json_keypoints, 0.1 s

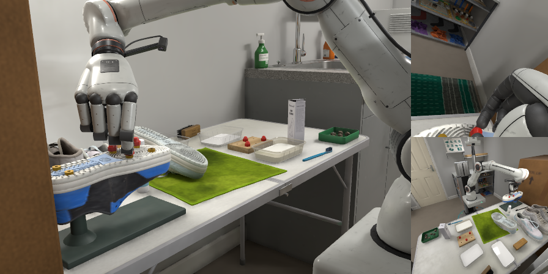R 499 330 858, -3 2 -100, -80 60 3, 1, tips 25 49 154, 26 81 157, 9 62 99, -14 57 89, -30 57 80. Base. Camera -112 767 1072, 66 -71 -24, -74 -67 -3
{"arm": {"points": [502.9, 328.1, 978.0, 507.6, 323.7, 857.7, 490.9, 336.3, 858.4], "thumb": [25.3, 49.3, 154.1], "index": [25.8, 81.4, 156.7], "middle": [8.9, 61.8, 99.2], "ring": [-13.6, 57.0, 88.8], "little": [-29.8, 57.0, 79.8]}, "base": [0.0, 0.0, 0.000]}

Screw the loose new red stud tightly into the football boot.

{"arm": {"points": [502.8, 326.4, 977.8, 505.9, 321.1, 857.6, 493.0, 336.8, 858.2], "thumb": [25.7, 57.8, 150.9], "index": [27.9, 72.4, 151.8], "middle": [8.9, 61.8, 95.2], "ring": [-13.6, 57.0, 84.8], "little": [-29.8, 58.0, 76.8]}}
